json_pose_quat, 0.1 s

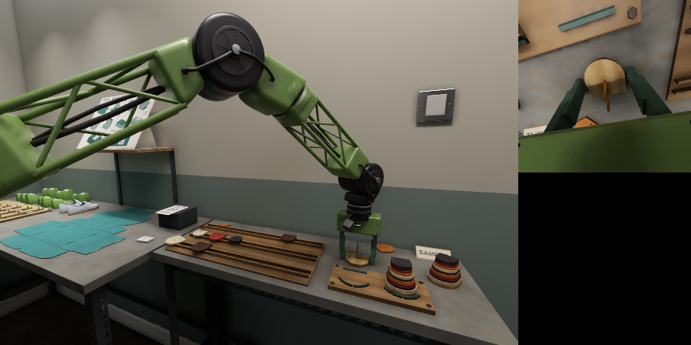R 1050 -118 6, 0 0 -100, -49 87 0, 70. Base. Camera 461 -479 357, 56 81 -14, 82 -57 -2
{"arm": {"position": [1.050, -0.118, 0.006], "rotation": [0.001, 0.251, -0.968, 0.000], "gripper": 0.070}, "base": [0.000, 0.000, 0.000]}

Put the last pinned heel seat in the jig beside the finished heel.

{"arm": {"position": [1.050, -0.117, 0.005], "gripper": 0.060}}
